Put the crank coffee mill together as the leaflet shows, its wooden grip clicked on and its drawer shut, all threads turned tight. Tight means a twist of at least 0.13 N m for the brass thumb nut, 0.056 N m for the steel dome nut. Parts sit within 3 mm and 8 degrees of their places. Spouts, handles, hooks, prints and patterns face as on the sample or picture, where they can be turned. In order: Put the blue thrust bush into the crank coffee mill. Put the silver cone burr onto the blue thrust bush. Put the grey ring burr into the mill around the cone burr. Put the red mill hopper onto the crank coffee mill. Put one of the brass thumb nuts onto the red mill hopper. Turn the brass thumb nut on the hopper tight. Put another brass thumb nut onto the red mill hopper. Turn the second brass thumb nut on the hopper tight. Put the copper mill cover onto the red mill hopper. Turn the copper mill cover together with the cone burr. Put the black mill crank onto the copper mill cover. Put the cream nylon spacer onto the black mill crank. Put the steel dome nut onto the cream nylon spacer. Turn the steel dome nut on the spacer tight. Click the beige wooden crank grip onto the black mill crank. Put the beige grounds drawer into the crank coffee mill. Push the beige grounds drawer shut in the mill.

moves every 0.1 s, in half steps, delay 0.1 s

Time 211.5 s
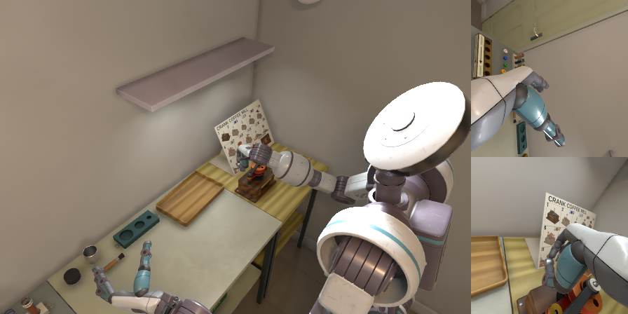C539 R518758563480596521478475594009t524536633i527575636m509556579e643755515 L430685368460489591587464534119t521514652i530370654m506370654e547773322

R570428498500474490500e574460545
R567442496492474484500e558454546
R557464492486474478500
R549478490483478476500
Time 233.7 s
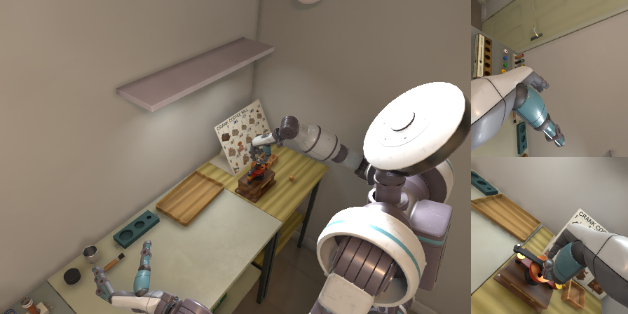C539 R538749558499600500412499547012t522536653i523581655m509554593e667737531 L430685368460489591587464534119t521514652i530370654m506370654e547773322

Rt500499500i500495500
Ri500495500
Rt500505499i500496499m500500499
Rt501512497i502490497m500500496
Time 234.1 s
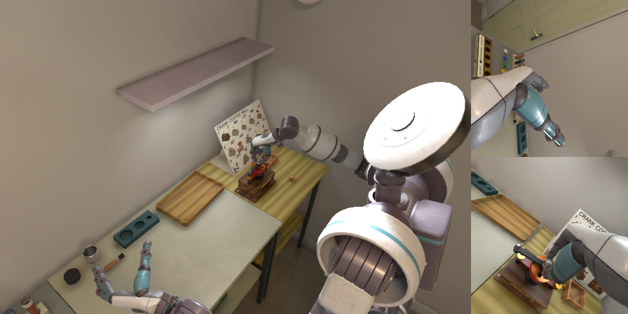C539 R538749558499600500412499547011t521535653i523578655m509554593e667737531 L430685368460489591587464534119t521514652i530370654m506370654e547773322

Rt501518496i502485495
R502500501500510500500m500500496
R500500500500522500500t501510498i501491498m500500496
R500500500501532498500t501508498i501492498m500500496
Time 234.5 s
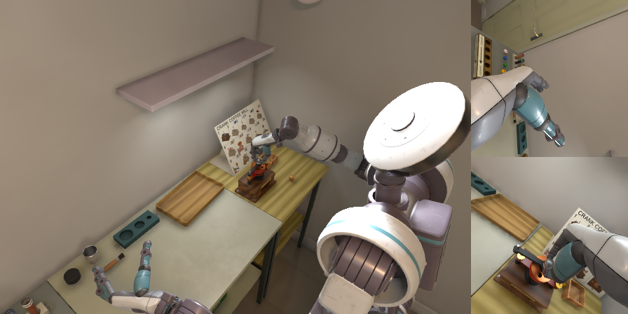C539 R538749557499600500415499553008t520537653i523577655m509555588e667738530 L430685368460489591587464534119t521514652i530370654m506370654e547773322

R502500501501534498500t502509498m500500496
R500500503501536498500t503510498i502490497m500500496
R503500502501536498500t502511497i502489496m500500496
R503500502501534498500t502512497i502487496m500500496
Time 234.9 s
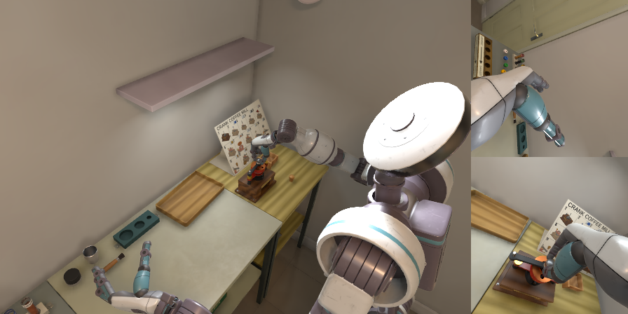C539 R538749557499600500429499570008t521538653i524577655m509555584e663741529 L430685368460489591587464534119t521514652i530370654m506370654e547773322

R503500502500534500500t502514496i501486496m500500496
R503498502501526498500t502516495i501484495m500501497
Rt503517495i502482494
hold
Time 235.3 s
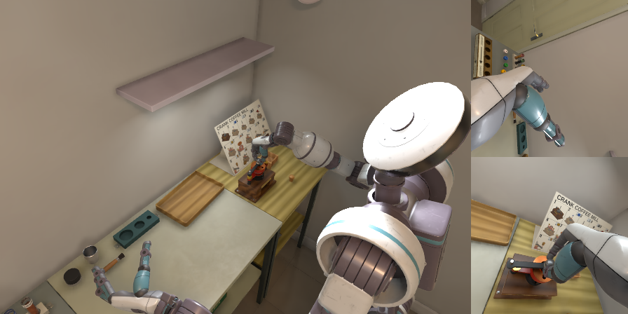C539 R538749557499600500444499583007t520539653i524577655m509555579e658744526 L430685368460489591587464534119t521514652i530370654m506370654e547773322

Rt504517495i502483494
R502500501500500500500
hold
hold
hold
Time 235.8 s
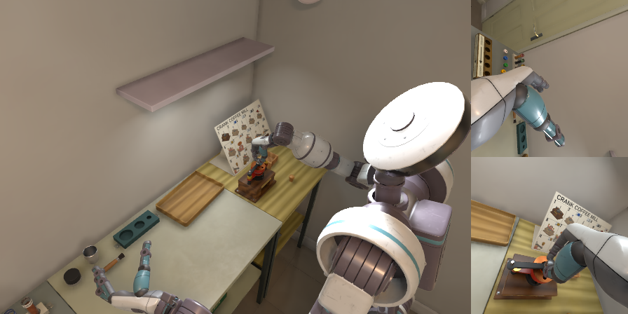C539 R538749557499600501444499583007t520539653i524577654m509556579e657744526 L430685368460489591587464534119t521514652i530370654m506370654e547773322

hold
Rt502509498i501492498
Rt499500500i500499500
Rt500499500i500501500
hold
Rt500499500i500500499
Ri500500499
